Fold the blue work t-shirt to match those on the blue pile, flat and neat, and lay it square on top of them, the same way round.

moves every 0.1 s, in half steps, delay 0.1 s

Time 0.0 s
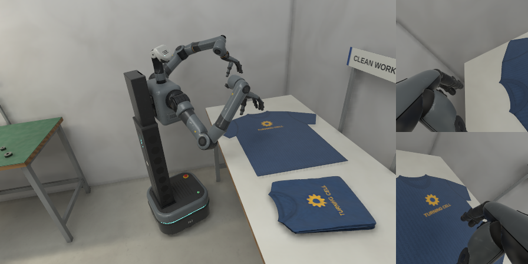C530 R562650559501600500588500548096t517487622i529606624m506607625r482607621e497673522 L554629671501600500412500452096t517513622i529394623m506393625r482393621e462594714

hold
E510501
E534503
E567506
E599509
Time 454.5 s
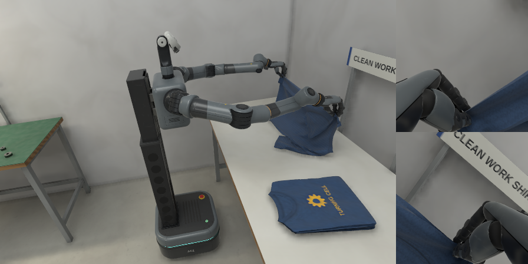C530 R661645520545589507588454512001t516535625i524552625m506553626r487548622e536616476 L642642670545589506412545488000t516465624i524450625m506448625r487452621e509618663

hold
hold
hold
L498498500
hold
L498498502
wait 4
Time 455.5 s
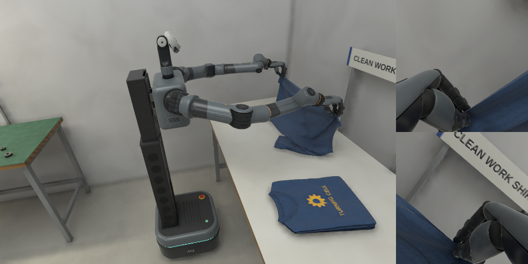C530 R661645520545589507588454512001t516535625i524552625m506553626r487548622e536616476 L642641671545589506412545488000t516465624i524450625m506448625r487452621e509618663

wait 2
R492504499 L492504499
R486510498 L486510498
R482512497 L482512499
R482512497 L480512497
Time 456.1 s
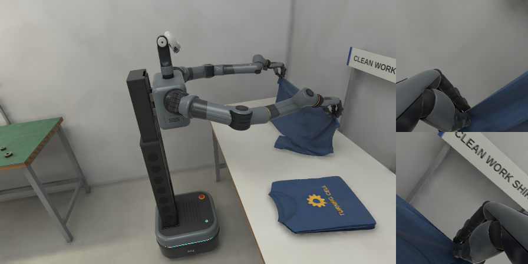C530 R660647520545589507588454512001t516535625i524552625m506553626r487548622e535617475 L640643670545589506412545488000t516465624i524450625m506448625r487452621e507619665

R480512495 L478514497e481506519
R478514497e489500480 L478516499e477504521
R478514497 L476516497
R476516497 L474516496
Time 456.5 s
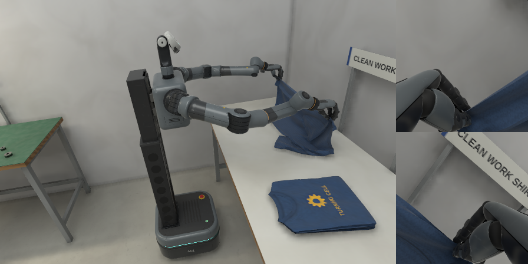C530 R655650519546589506588454512001t516535625i524552625m506553626r487548622e533618471 L635646670545589506412545488000t516465624i524450625m506448625r487452621e503621669

R474518496 L472516496
R475514494 L472516496
R472516496 L472520496
R472518496 L470520498
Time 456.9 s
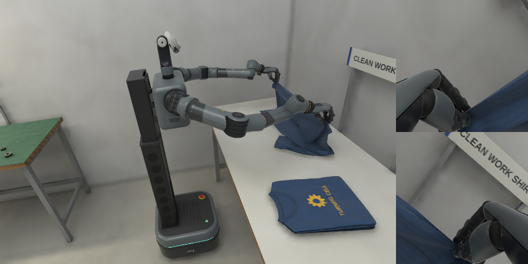C530 R650653518546589506588454513001t516535625i524552625m506553626r487548622e530620466 L629650669545589506412545488000t516465624i524450625m506448625r487452621e497623672

R472520496 L470522498
R472522496 L472524498
R474524496 L473526494
R474526496 L472526496
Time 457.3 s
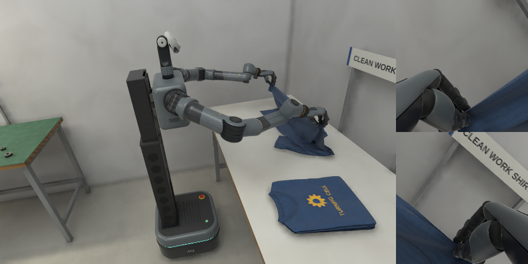C530 R644658518546589506588454513001t516535625i524552625m506553626r487548622e526623462 L623655668545589506412546488000t516465624i524450625m506448625r487452621e491626676

R475528494 L474530498
R474528496 L474530496
R474530496 L472530496
R472530496502500500500 L470532498
